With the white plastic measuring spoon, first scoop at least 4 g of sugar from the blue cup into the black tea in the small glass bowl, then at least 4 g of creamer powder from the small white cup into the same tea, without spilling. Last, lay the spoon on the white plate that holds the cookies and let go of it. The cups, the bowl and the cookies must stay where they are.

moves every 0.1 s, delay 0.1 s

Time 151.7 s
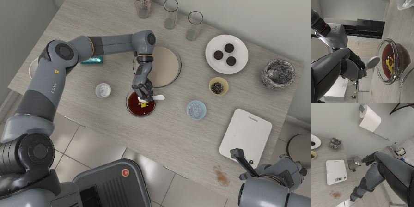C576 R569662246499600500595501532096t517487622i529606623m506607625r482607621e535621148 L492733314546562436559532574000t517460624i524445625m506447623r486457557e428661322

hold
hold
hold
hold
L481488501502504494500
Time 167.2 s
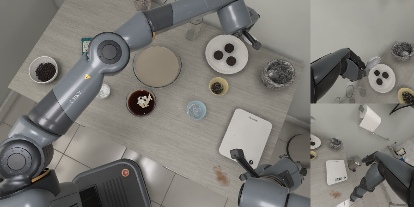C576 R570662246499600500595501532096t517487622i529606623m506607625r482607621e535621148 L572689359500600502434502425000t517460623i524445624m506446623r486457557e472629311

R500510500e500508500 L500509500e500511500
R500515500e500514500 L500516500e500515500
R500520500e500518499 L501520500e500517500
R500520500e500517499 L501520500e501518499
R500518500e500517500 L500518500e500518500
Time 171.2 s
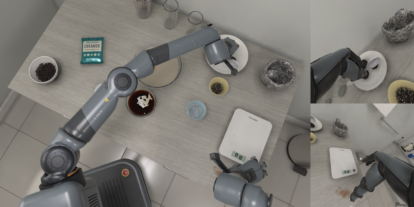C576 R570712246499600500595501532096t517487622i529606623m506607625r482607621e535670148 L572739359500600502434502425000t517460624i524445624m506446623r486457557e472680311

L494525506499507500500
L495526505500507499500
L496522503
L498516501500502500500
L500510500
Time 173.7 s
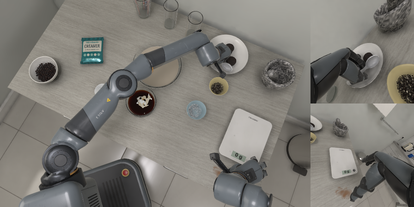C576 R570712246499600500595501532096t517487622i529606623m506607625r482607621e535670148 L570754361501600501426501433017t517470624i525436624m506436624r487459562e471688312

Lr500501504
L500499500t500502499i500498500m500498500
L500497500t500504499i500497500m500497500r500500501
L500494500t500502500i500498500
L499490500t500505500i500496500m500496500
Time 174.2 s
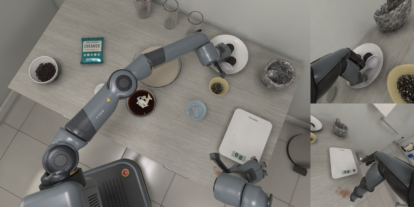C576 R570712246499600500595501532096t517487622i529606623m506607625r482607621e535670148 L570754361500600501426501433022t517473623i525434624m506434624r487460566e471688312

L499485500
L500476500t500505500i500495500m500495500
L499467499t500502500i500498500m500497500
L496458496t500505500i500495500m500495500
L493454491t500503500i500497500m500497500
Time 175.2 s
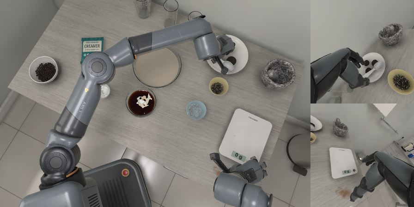C576 R570712246499600500595501532096t517487622i529606623m506607625r482607621e535670148 L560720350501600502426502433045t517484623i526422624m506423624r487460566e451666320

hold
hold
L501501500
hold
hold
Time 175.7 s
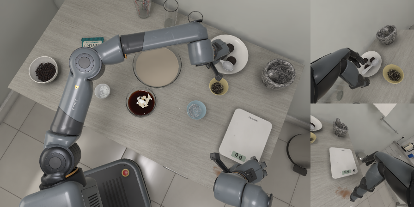C576 R570712246499600500595501532096t517487622i529606623m506607625r482607621e535670148 L557718346500600501426501433045t517484623i526422624m506423624r487460566e449665320

hold
hold
hold
hold
hold
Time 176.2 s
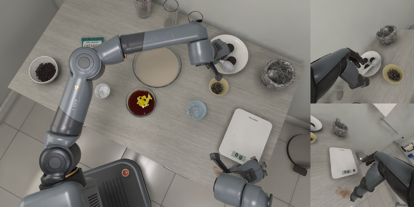C576 R570712246499600500595501532096t517487622i529606623m506607625r482607621e535670148 L557718346500600501426501433045t517484623i526422624m506423624r487460566e449665320

hold
hold
hold
hold
hold
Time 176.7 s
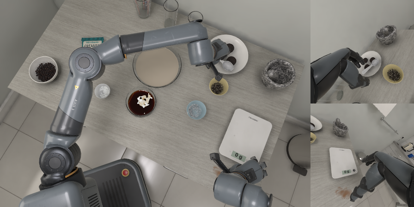C576 R570712246499600500595501532096t517487622i529606623m506607625r482607621e535670148 L557718346500600501426501433045t517484623i526422624m506423624r487460566e449665320

hold
hold
hold
hold
hold
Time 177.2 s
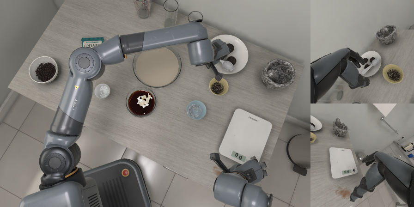C576 R570712246499600500595501532096t517487622i529606623m506607625r482607621e535670148 L557718346500600501426501433045t517484623i526422624m506423624r487460566e449665320

done
